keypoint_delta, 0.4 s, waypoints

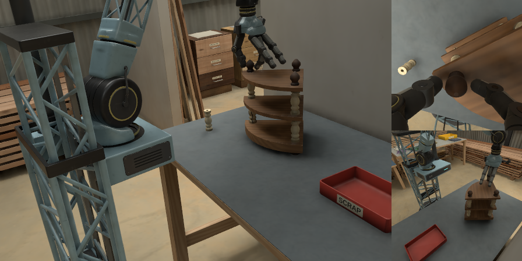R 168 390 1518, 0 100 0, 71 0 -71, 40, tips 0 -33 176, 30 125 157, 0 31 178, -30 124 157. Base. Camera 684, -4 39 92, 99 10 0

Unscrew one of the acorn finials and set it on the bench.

R500500501514500502488499493t500500500i500500500m500499500r500499500
